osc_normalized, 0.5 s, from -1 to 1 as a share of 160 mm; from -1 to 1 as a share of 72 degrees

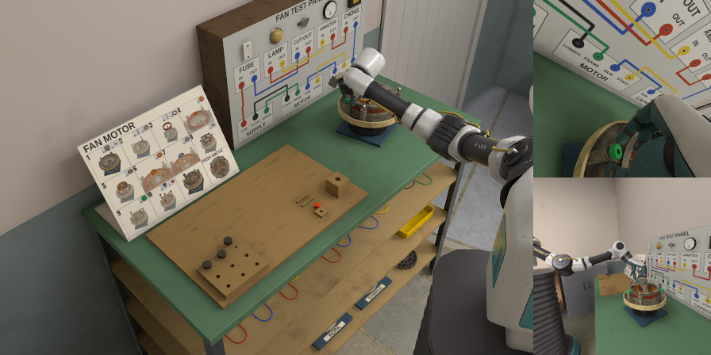R 454 -739 144, -9 -15 -98, 64 -77 6, 14, tips 15 27 124, 15 67 125, 6 44 74, -10 40 65, -21 39 60. Base. Camera 267 677 1098, 23 -70 -67, -96 -28 -4

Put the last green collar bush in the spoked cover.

[0.004, -0.008, 0.037, 0.093, -0.057, -0.002, 0.72, 0.000, 0.000, 0.000, 0.000, 0.000, 0.000, 0.000, 0.000, 0.000, 0.000, 0.000, 0.000, 0.000, 0.000, 0.000, 0.000, 0.000, 0.000]
